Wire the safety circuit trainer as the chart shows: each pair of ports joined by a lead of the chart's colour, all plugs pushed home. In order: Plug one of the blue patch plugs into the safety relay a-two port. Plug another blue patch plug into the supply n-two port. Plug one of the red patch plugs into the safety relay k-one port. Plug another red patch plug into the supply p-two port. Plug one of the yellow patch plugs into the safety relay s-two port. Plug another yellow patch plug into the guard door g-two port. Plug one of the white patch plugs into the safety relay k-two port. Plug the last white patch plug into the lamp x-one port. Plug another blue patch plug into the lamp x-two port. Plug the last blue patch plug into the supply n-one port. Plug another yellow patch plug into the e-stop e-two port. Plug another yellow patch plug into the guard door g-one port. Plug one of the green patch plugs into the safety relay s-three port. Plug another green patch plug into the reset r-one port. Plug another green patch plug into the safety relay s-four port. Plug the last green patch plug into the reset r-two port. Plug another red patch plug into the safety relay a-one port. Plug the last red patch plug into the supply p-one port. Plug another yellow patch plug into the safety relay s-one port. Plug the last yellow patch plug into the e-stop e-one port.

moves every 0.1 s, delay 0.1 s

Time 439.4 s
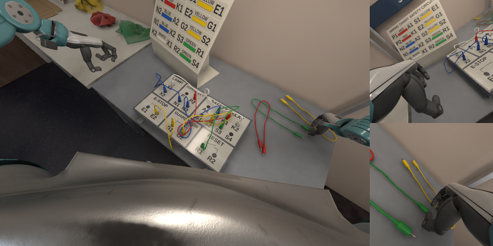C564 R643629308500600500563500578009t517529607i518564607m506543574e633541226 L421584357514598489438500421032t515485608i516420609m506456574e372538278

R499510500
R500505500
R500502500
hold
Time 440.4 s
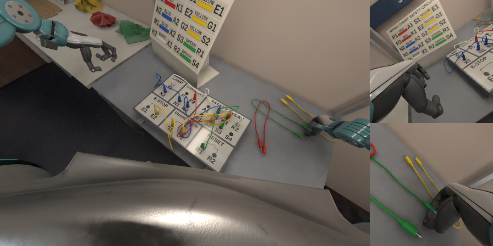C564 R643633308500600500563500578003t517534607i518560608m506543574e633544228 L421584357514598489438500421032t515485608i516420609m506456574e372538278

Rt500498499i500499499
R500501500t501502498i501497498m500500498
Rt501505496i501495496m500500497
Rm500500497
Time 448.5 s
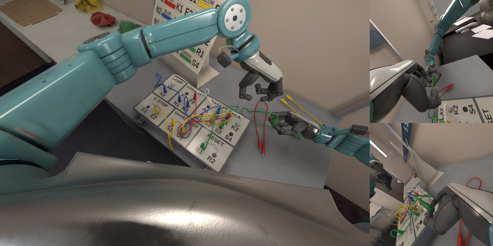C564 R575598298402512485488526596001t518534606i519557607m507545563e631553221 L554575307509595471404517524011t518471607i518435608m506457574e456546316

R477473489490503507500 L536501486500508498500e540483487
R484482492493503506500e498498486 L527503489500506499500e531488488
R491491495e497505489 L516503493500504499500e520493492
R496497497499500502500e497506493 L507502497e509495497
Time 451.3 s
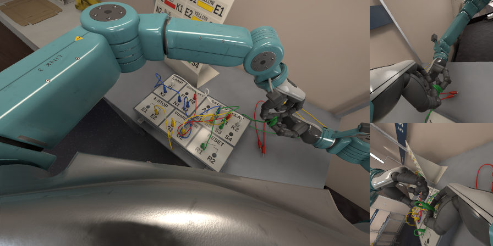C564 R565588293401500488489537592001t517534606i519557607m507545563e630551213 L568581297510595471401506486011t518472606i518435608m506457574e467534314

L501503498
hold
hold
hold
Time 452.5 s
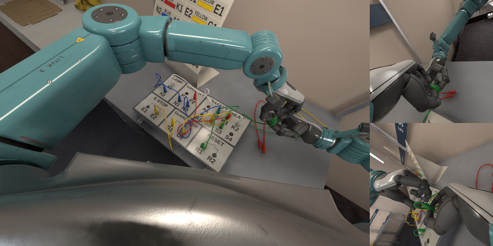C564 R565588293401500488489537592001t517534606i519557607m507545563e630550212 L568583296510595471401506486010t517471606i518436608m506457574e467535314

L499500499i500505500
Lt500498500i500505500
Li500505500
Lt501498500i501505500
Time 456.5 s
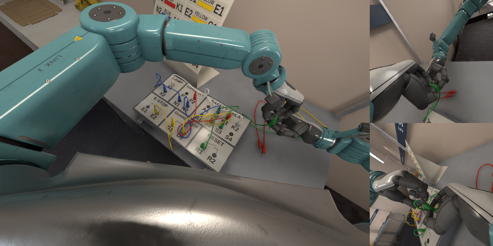C564 R565588293401500488489537592001t518534606i519557607m507545563e630550212 L567582296510595471401506486000t517461607i518442608m506457574e466534315

Lt502491494i502510495
Lm500500497
L500500500m500500497
Lt501490494m500500497
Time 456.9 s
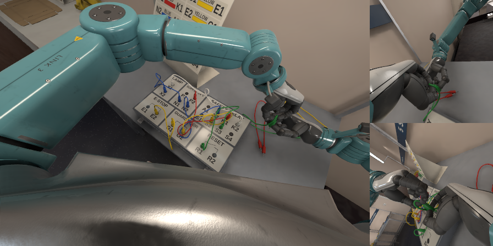C564 R565588293401500488489537592001t518534606i519557607m507545563e630550212 L567582296510595471401506486000t518461606i519443608m506456571e466534315

L500500500m500500497
Li501510494m500500497
hold
Lm500500497
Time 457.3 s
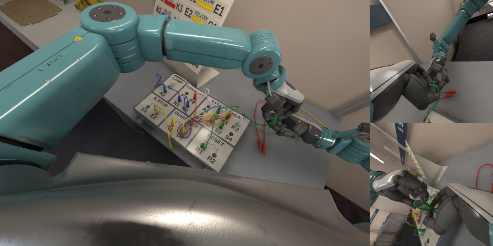C564 R565588293401500488489537592001t518534606i519557607m507545563e630550212 L567582296510595471401506486000t517461606i519443608m506456568e466535315

Rt501504498i501495497
Rt500502499i500498499 Lm500500497
Rt500499500i500501500
Rt500498500i500501500
Rt500498500i500502500 Lm500499499
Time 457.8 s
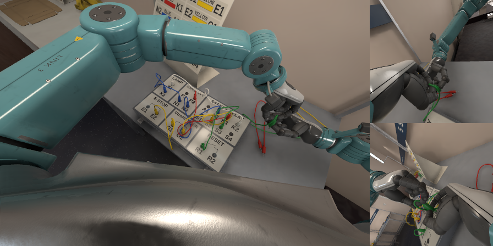C564 R565588293401500488489537592003t518534606i518558608m507545563e630550212 L567582296510595471401506486000t517461606i518443608m506456564e466535315

Rt500497500i500502500
Rt500496500i499504499
Rt500498500i499504500m500500501
Rm500499505
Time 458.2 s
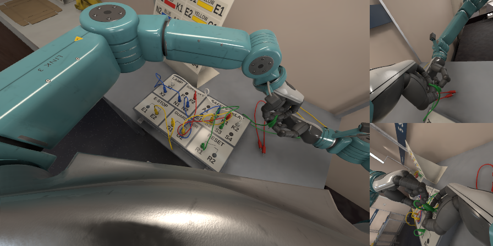C564 R565588293401500488489537592008t518530606i518561607m507545563e630550213 L567582296510595471401506486000t517461606i518443608m506455563e466535315

Rm500498507
R501500500i500501500m500498507
R506500501m500500506
R512500502m500501505e498504496
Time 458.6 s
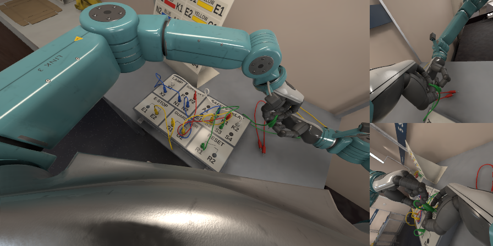C564 R566588293401500488489537592008t518530606i518564608m507542570e630550213 L567582296510595471401506486000t517461606i518443608m506455563e466535315

R520502502500501498500e496508492
R525503502501502496500e495510491 L499501500
R524504502503503493500e495509489 L492506500504502501500e495505502
R520504501504503489500e495506488 L484511500508504502500e490508503
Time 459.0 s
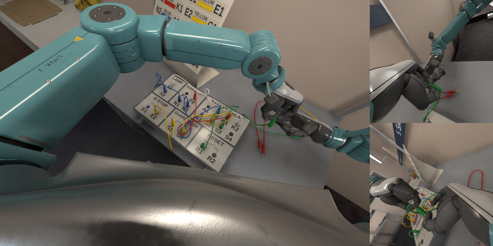C564 R573589294401503489491537593009t518530606i518564608m507543574e629553210 L567583296510595471401506486000t517461606i518443608m506455563e466535315

R517505501504504487500e495504487 L476516500511507502500e484509505
R517505501503505487500e495503487 L471521501514508503500e480512505
R517506501503505487500 L470526501515509503500e479510505
R517506500503505487500 L473527500515509502500e482507504
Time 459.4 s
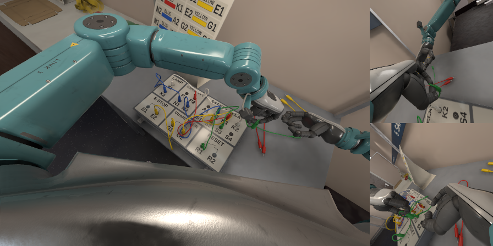C564 R583592295403523497505532595009t518530606i518564608m507543574e627555204 L556591297505599489400504497000t517461606i518443608m506455563e460539316

R517507500502505486500 L479526500513508501500e487506502
R517507500501505486500 L485523500510506501500
R516507500501505486500 L492519500506503501500
R516508500501506486500e497498491 L496514500
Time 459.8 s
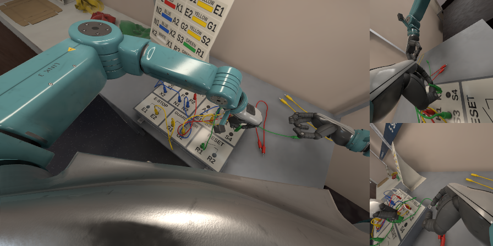C564 R590596295409542505518527595009t518530606i518564608m507543574e626553200 L548602298503600506400502508000t517461606i518443608m506455563e454542318

R516508500500506486500e496500490 L499507500
R517508500499506486500e496501491 L499503500
R516508500499506486500e496502493
R516509500498507486500e496503493
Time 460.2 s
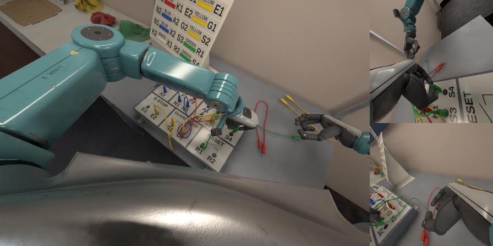C564 R598600296421560512531522592009t518530606i518564608m507543574e625552196 L547604298503600507400502508000t517461606i518443608m506455563e453544317

R516508500498507485500e496503494
R517509500497507485500e496505495
R516509500497507485500e496507498
R516510500496507485500e496509498
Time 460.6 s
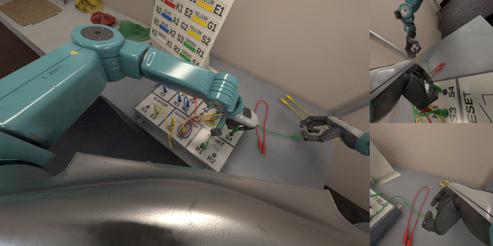C564 R605604296437576517545517588009t518530606i518564608m507543574e623554194 L547604298503600507400502508000t517461606i518443608m506455563e453544317

R516510499496508485500e496509499
R516510499495508486500e498507502
R516510500494508486500e501505505
R516511500494508485500e504500507
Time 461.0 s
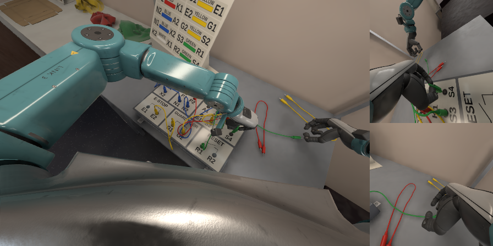C564 R613609296456588518558512581009t518530606i518564608m507543574e622557194 L547604298503600507400502508000t517461606i518443608m506455563e453544317

R516511500493509485500e506499510
R516511500493509486500
R515512500492509486500
R515512500491509486500
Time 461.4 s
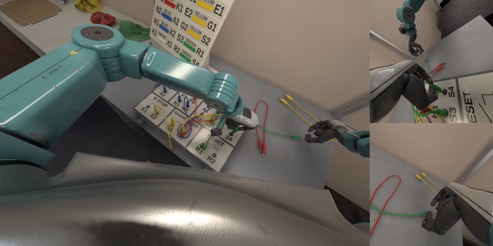C564 R621614295478597513569506572009t518530606i518564608m507543574e624557198 L547604298502600507400502508000t517461606i518443608m506455563e453544317

R515512500491510487500
R514513500491510488500
R513513499494507491500
R511511499497503495500
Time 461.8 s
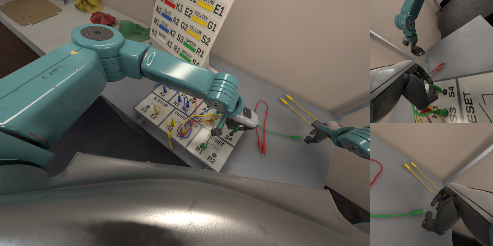C564 R628619295497600502580501561009t518530606i518564608m507543574e628554209 L547604298502600507400502508000t517461606i518443608m506455563e453544317

R506508499498501498500
R502504500
hold
hold
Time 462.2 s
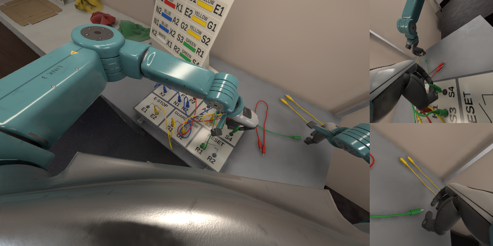C564 R630622295500600500581500559009t518530606i518564608m507543574e629553212 L547604298503600507400502508000t517461606i518443608m506455563e453544317

hold
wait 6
L500501500497501499500
L499502501495501498500
L499502501494500497500
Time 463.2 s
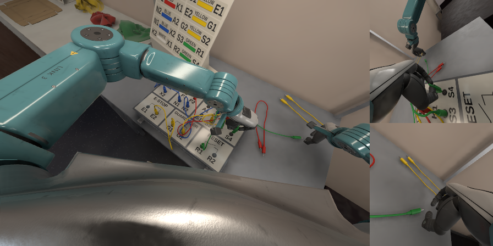C564 R630622295500600500580500559009t518530606i518564608m507543574e629553212 L547605298503600504400503509000t517461606i518443608m506455563e453544317

L499502501495500497500
L500503501496500498500
L500504500
L500505500
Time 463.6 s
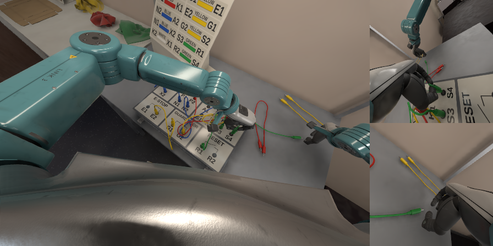C564 R630622295500600500580500559009t518530606i518564608m507543574e629553212 L547606298507600497401507509000t517461606i518443608m506455563e450547317

L500504500
L500503500
hold
hold
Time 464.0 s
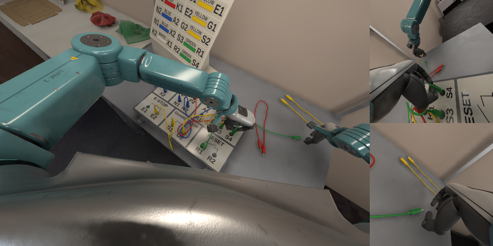C564 R630622295500600500580500559009t518530606i518564608m507543574e629553212 L547606298507600497401507509000t517461606i518443608m506455563e450548317

hold
L499504500
L499506500
hold
L499506500
hold
L499506500
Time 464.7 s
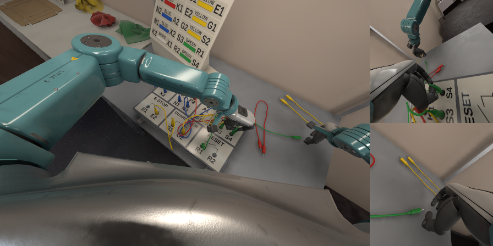C564 R630622295500600500580500559009t518530606i518564608m507543574e629553212 L547607298508600497401508509000t517461606i518443608m506455563e450548317

hold
hold
L499502500
L499499500
L500498501501500500500
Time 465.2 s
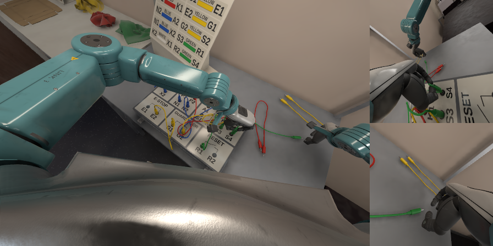C564 R630622295500600500581500559009t518530606i518564608m507543574e629553212 L547606298507600497401507509000t517461606i518443608m506455563e450548317

L501498501501500498500
L501499500501500498500
L501502500
L501503500
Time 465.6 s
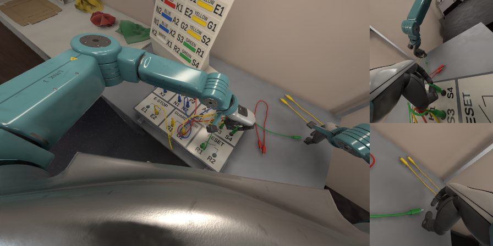C564 R630622295500600500580500559009t518530606i518564608m507543574e629553212 L547606298509600499401509509000t517461606i518443608m506455563e450548317

L500504500
hold
L499504500
hold
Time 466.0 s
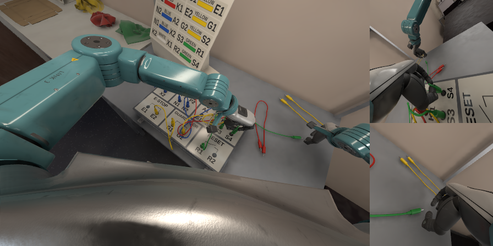C564 R630622295500600500580500559009t518530606i518564608m507543574e629553212 L547607298509600499401509509000t517461606i518443608m506455563e450548317

hold
L500501500
L500499500
L499498499
hold
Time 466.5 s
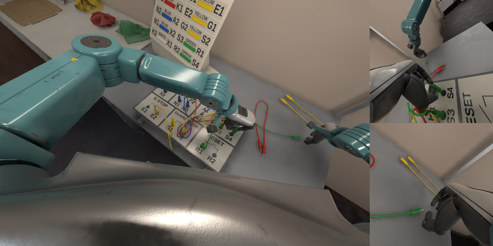C564 R630622295500600500581500559009t518530606i518564608m507543574e629553212 L547606298509600499401509509000t517461606i518443608m506455563e450548317

hold
L500501500
L500503500
L500504500
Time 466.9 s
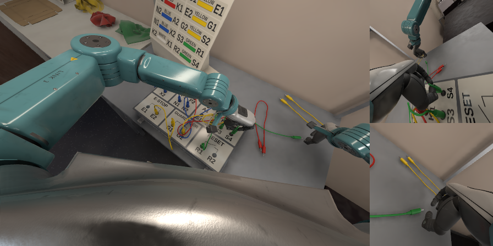C564 R630622295500600500580500559009t518530606i518564608m507543574e629553212 L547606298509600499401509509000t517461606i518443608m506455563e449548317

L500503500e500499500
L500504500e500499500
L500504500500500500500
hold
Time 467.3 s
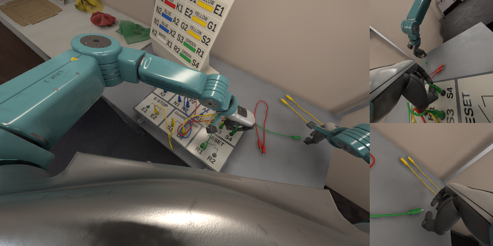C564 R630622295500600500580500559009t518530606i518564608m507543574e629553212 L547607298509600499401509509000t517461606i518443608m506455563e450548317

hold
hold
L499505500
L499506500
L499507500
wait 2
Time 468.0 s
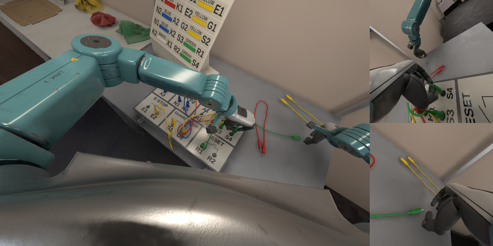C564 R630622295500600500580500559009t518530606i518564608m507543574e629554212 L547607298510600499401510509000t517461605i518443607m506455563e450548317

L499503500
L499499500
L499498499499500500500
L500498499499500499500
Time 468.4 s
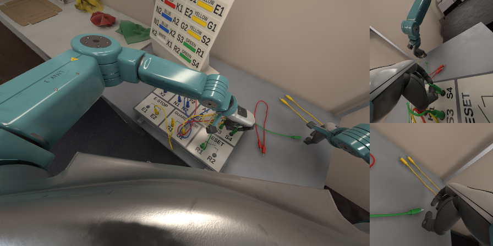C564 R630622295500600500581500559009t518530606i518564608m507543574e629553212 L547607298509600499401509509000t517461606i518443608m506455563e450548317

L500500499
L500502500
L500503500
L500504500
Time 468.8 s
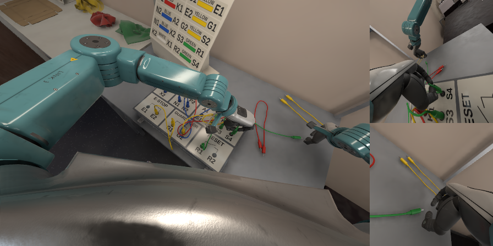C564 R630622295500600500580500559009t518530606i518564608m507543574e629553212 L547606297510599498401510509000t517461606i518443608m506455563e449548317

hold
hold
hold
L499505500
L499506500
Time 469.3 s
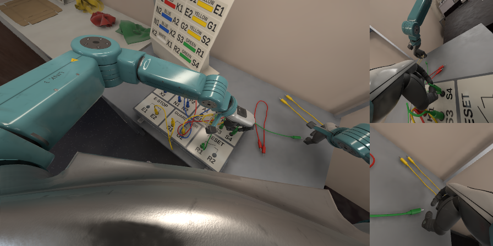C564 R630622295500600500580500559009t518530606i518564608m507543574e629553212 L547607297510599498401511509000t517461606i518443608m506455563e449549317

L499507500
hold
hold
L499507501
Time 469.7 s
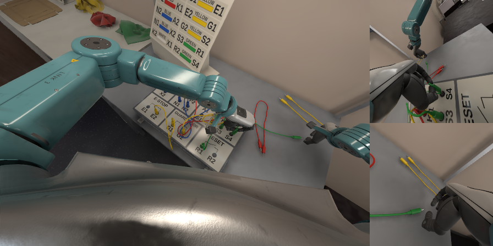C564 R630622295500600500580500559009t518530606i518564608m507543574e629554212 L547607297511599498401511509000t517461605i518443607m506455563e449549317

hold
L499506500
L499503500
L499499500
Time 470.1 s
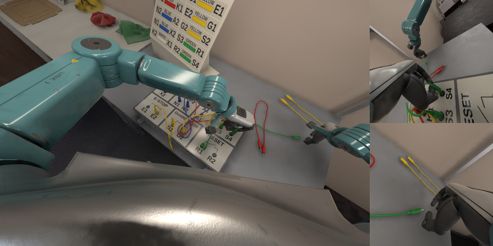C564 R630622295500600500580500559009t518530606i518564608m507543574e629554212 L547607297511599498401511509000t517461605i518443607m506455563e449549317

L499496501499500502500
L499496502497500506500
L499499501497500506500
L500501501
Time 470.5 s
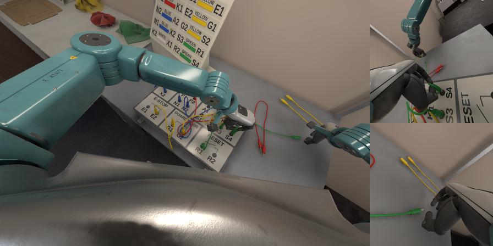C564 R630622295500600500581500559009t518530606i518564608m507543574e629553212 L547606298506600496401507508000t517461606i518443608m506455563e450547317

L500503501500500501500
L500504500
hold
L500503500
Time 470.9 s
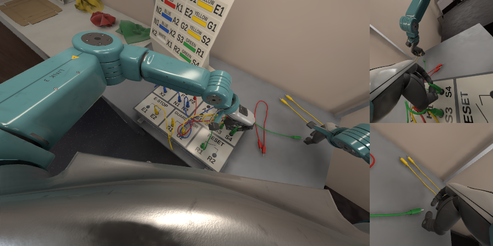C564 R630622295500600500580500559009t518530606i518564608m507543574e629553212 L547607298504600495400504508000t517461606i518443608m506455563e451547317

hold
hold
hold
hold
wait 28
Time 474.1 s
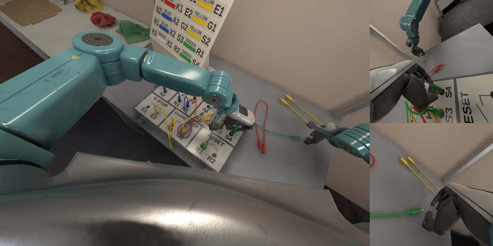C564 R630622295500600500580500559009t518530606i518564608m507543574e629553212 L547607298504600495400504508000t517461606i518443608m506455563e451547317

hold
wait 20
L499500500
L499498500
L500498501
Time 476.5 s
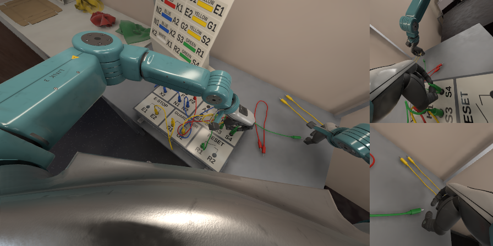C564 R630622295500600500580500559009t518530606i518564608m507543574e629553212 L546607298503600495400504508000t517461606i518443608m506455563e451547317

L500498501
L500500501
L499501501
L500503500
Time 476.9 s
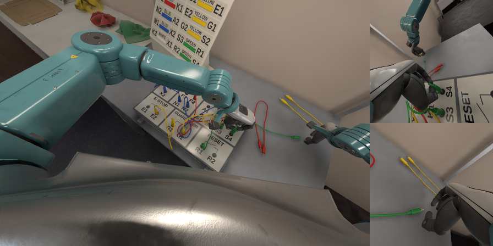C564 R630622295500600500580500559009t518530606i518564608m507543574e629553212 L546606298503600495400504508000t517461606i518443608m506455563e451546317

L500504500
hold
hold
L500501500
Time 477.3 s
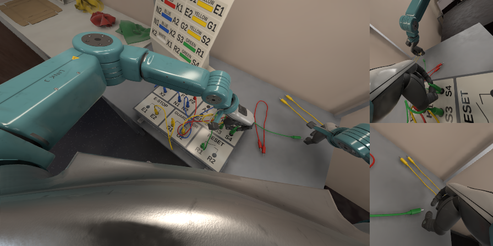C564 R630622295500600500580500559009t518530606i518564608m507543574e629553212 L546607298503600495400504508000t517461606i518443608m506455563e451547317

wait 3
L500502500
L500503500
hold
L499503500
